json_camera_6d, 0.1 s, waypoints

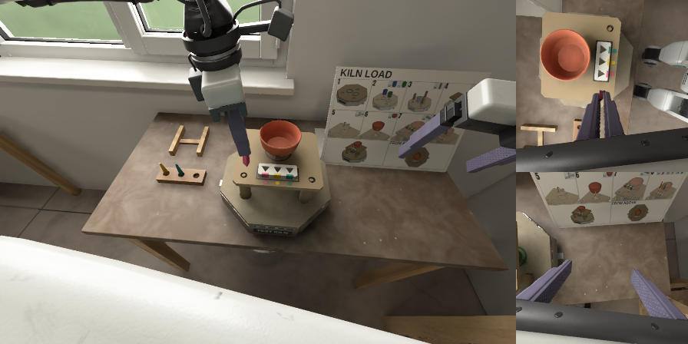R 356 -28 378, 9 34 94, 95 24 -18, 112. L -29 -51 386, 14 58 80, 15 79 -60, 7. Base. Camera 523, 0 -60 -80
{"right": {"position": [0.356, -0.028, 0.378], "rotation": [0.287, -0.909, 0.303, 0.954, 0.242, -0.180], "gripper": 0.112}, "left": {"position": [-0.029, -0.051, 0.386], "rotation": [0.979, -0.201, -0.020, 0.150, 0.787, -0.598], "gripper": 0.007}, "base": [0.000, 0.000, 0.000]}

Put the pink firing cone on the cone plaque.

{"right": {"position": [0.356, -0.028, 0.378], "rotation": [0.287, -0.909, 0.303, 0.954, 0.242, -0.179], "gripper": 0.112}, "left": {"position": [-0.009, -0.050, 0.378], "rotation": [0.989, -0.090, -0.114, 0.002, 0.790, -0.613], "gripper": 0.005}, "base": [0.000, 0.000, 0.000]}
